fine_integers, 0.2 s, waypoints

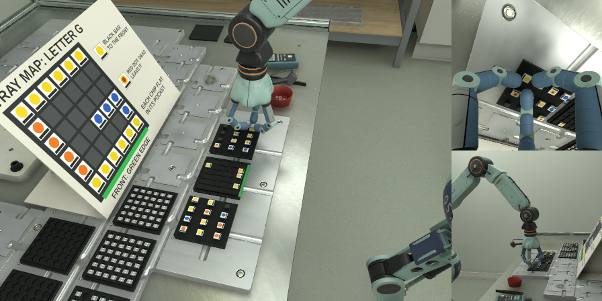R 467 -224 21, 1 -1 -100, 27 96 0, 16, tips 0 -16 133, 14 8 133, -14 8 132. Base. Camera 508 445 606, 3 -71 -70, -100 1 -5
46713,-22413,2068,4219,31069,-91,1597,0,-1595,13305,1397,774,13253,-1390,800,13239,0,0,0

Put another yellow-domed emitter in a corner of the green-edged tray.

46660,-22304,1177,4165,31086,-169,1618,0,-1593,13306,1411,773,13248,-1380,787,13327,38,17,1
